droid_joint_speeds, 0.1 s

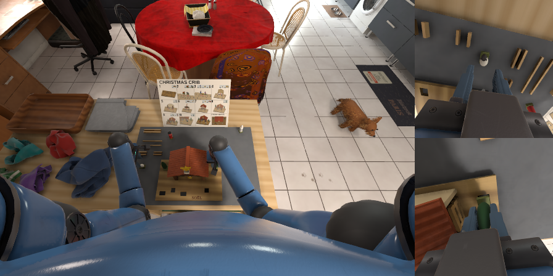R joints -27 3 95 0 -98 26, 413 -45 88, -1 0 -100, 1 -100 0, 24. L joints 23 3 95 0 -98 68, 428 363 92, 0 0 -100, 100 2 0, 37. Torso joints 801. Base. Head 0 60. Camera 97 0 910, 50 0 -87, 0 -100 0

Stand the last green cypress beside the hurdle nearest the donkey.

[0.01, -0.02, -0.06, 0.00, 0.08, -0.01, 1.00, 0.00, 0.00, 0.01, 0.00, 0.00, 0.00, 0.61, 0.000, 0.000, 0.000, 0.00, 0.00, 0.00]
